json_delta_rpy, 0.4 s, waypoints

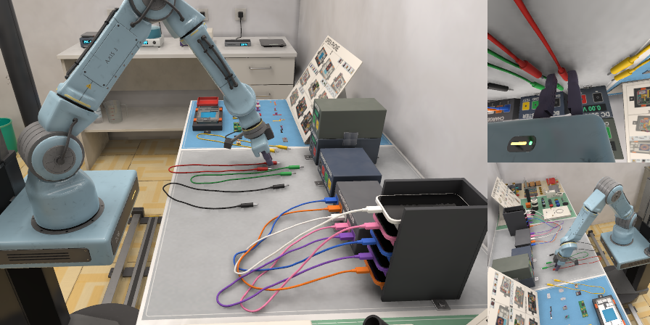R 574 187 20, 42 0 -91, 0 100 0, 19. Base. Camera 461 -761 532, 4 87 -48, 100 -4 0

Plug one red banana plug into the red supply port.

{"arm": {"position": {"x": 1.6, "y": 0.6, "z": -5.8}, "rotation": {"roll": 0.0, "pitch": 0.0, "yaw": 0.1}}, "base": {"forward": 0.0, "left": 0.1, "turn_left": 0.0}}
